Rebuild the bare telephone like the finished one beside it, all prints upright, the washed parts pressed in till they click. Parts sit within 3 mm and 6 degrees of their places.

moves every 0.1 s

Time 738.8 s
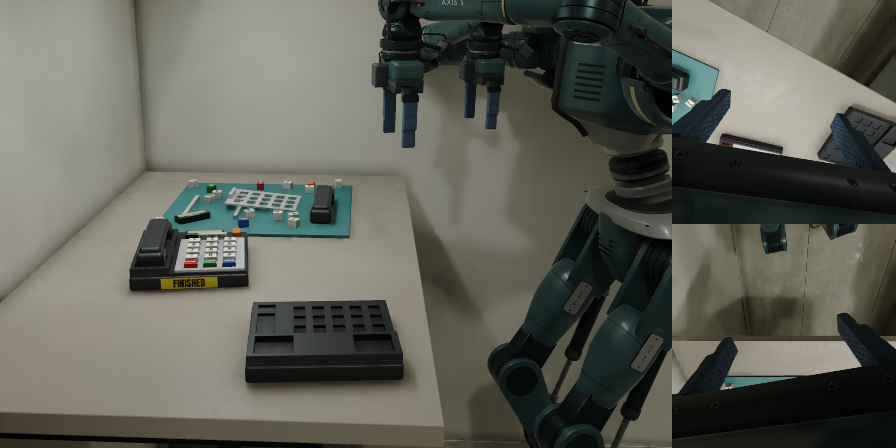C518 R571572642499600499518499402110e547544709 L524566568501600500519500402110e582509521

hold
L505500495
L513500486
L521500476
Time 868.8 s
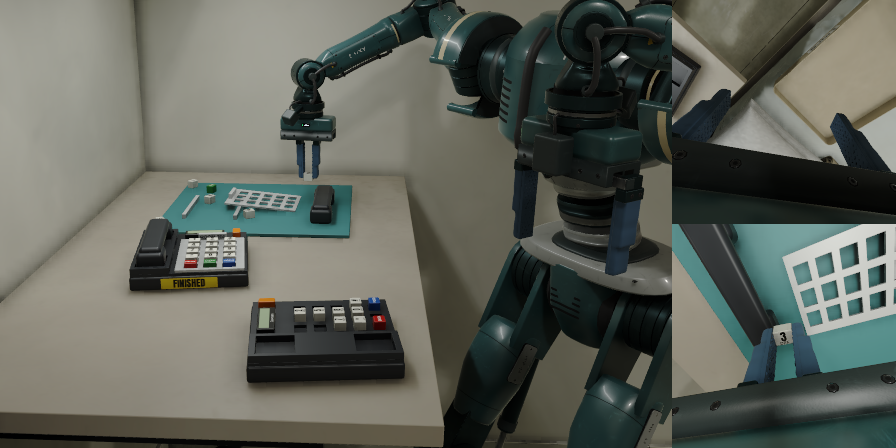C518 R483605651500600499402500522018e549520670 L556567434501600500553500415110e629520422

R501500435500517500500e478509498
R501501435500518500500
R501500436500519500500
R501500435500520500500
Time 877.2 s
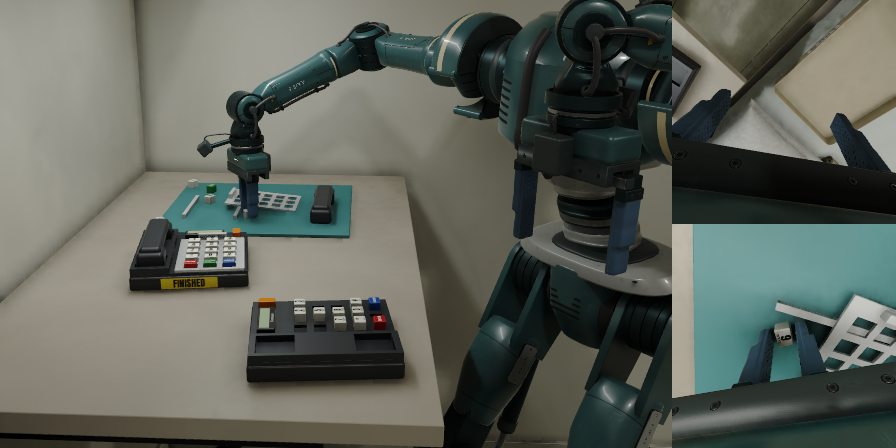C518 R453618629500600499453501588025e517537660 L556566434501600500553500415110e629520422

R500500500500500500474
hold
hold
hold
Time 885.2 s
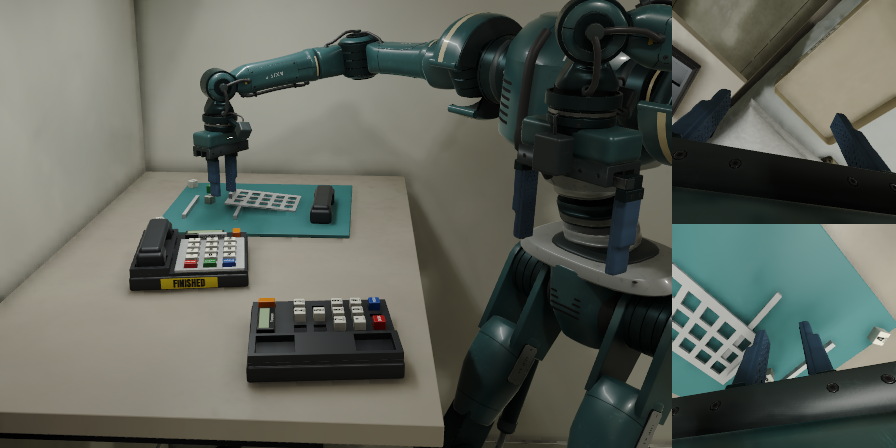C518 R439607634500600499442499419033e510541655 L556566434501600500553500415110e629520422

R475504553500493500500
R478508545500495500500e485507485
R485512530
R490513516501499501500
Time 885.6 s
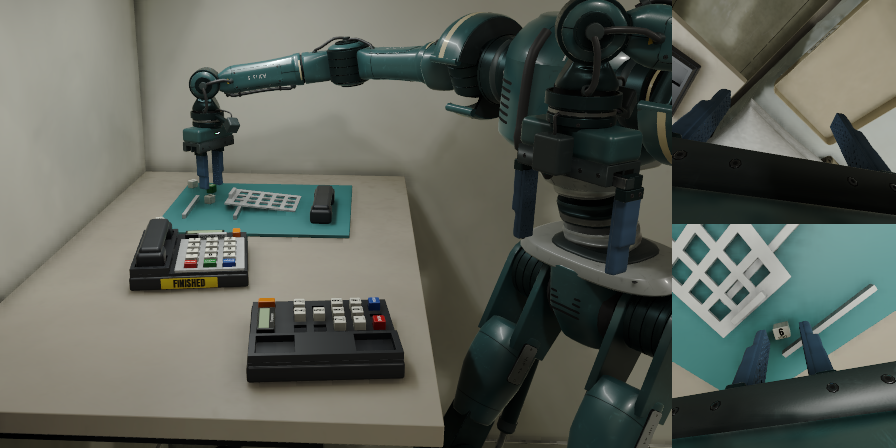C518 R431609652501600498447499415033e504544650 L556566434501600500553500415110e629520422

R496510506
hold
hold
hold
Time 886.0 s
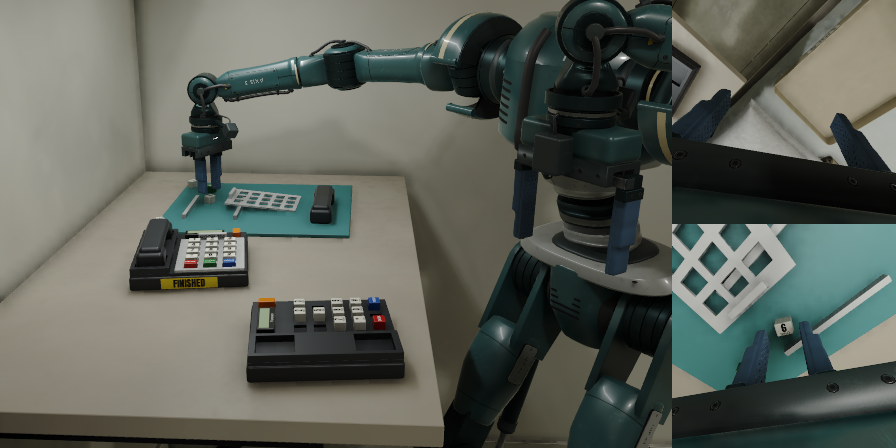C518 R429613655500600499448499415033e503545649 L556566434501600500553500415110e629520422

R500500500
hold
R500504500500499500500
R499511499
R499515499500499500500
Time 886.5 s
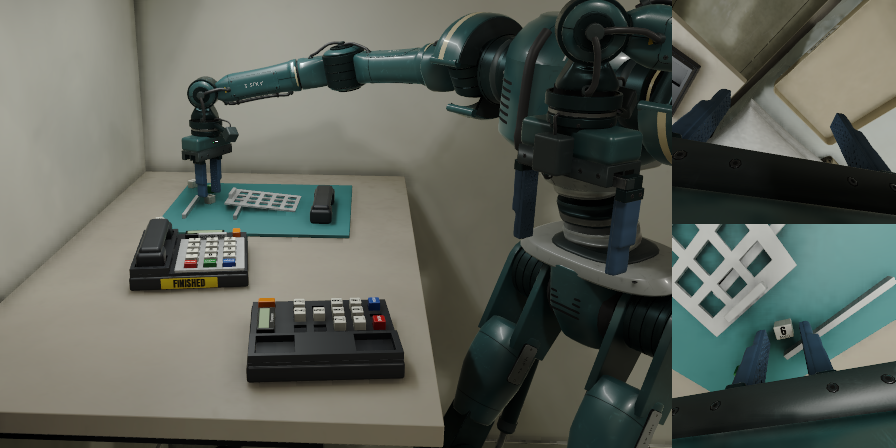C518 R429615654500600499448499414033e503546648 L556566434501600500553500415110e629520422

R499512500
R500506500
hold
hold
hold
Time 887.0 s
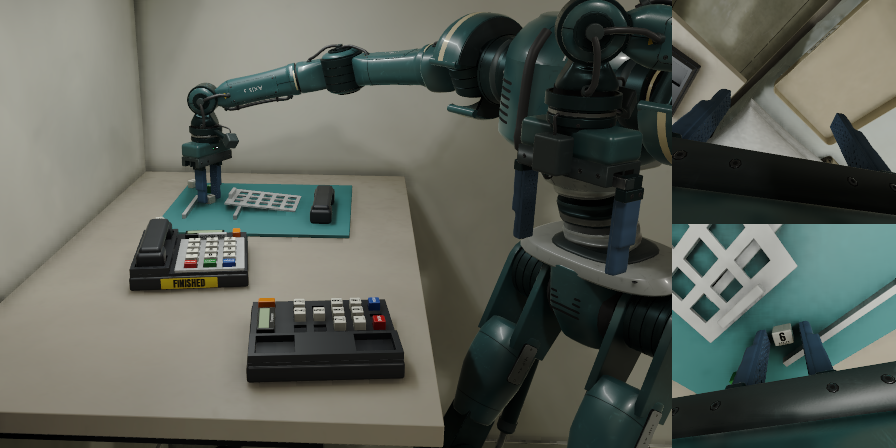C518 R429618654500600499449499414033e502547647 L556566434501600500553500415110e629520422

R500500500500500500466
hold
hold
hold
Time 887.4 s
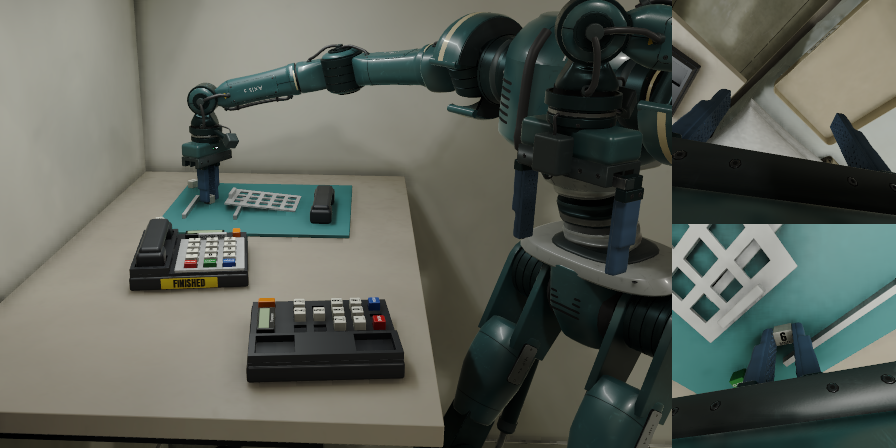C518 R429618654500600499449499414019e502547647 L556566434501600500553500415110e629520422

hold
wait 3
R500482500
R501467497500501500500
R507467484500506500500
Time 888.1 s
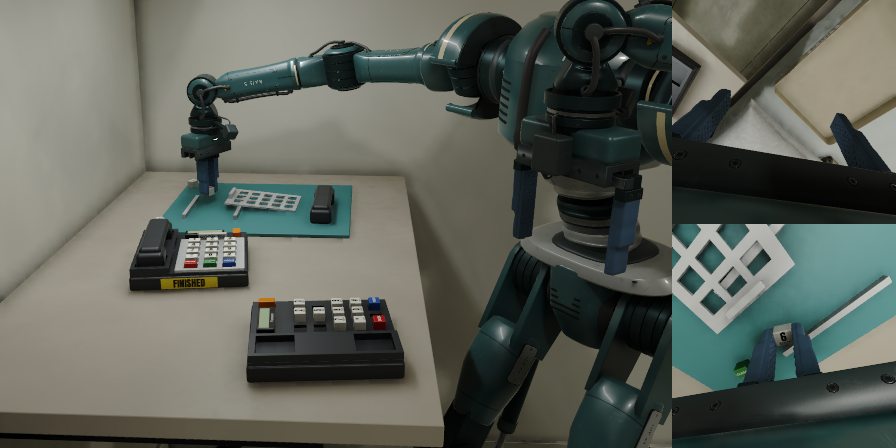C518 R429611654500600499448499414018e503545649 L556566434501600500553500415110e629520422

R515479467500512500500
R521490452500518500500
R525496444500523499500
R526499440500527499500
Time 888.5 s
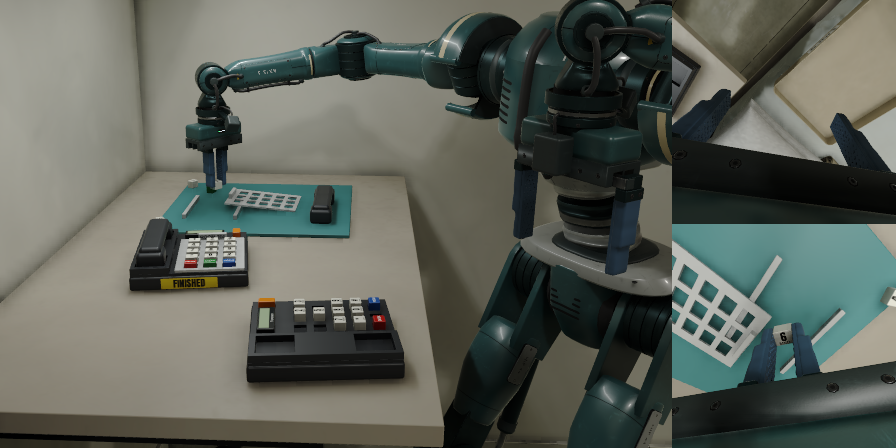C518 R435605639499600500433499426018e509541655 L556566434501600500553500415110e629520422

R526500439500530499500
R527501439499532500500
R526501439499534500500
R526501439499536500500
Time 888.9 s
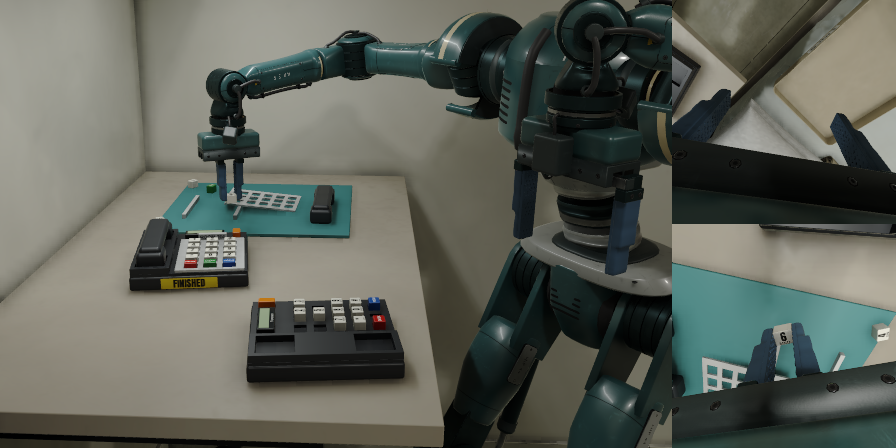C518 R446605614499600500408499461018e509541654 L556566434501600500553500415110e629520422

R526501439500537499500
R526501439500538499500e482508482
R526500440500539500500e480509478
R526500440500539500500e479510475
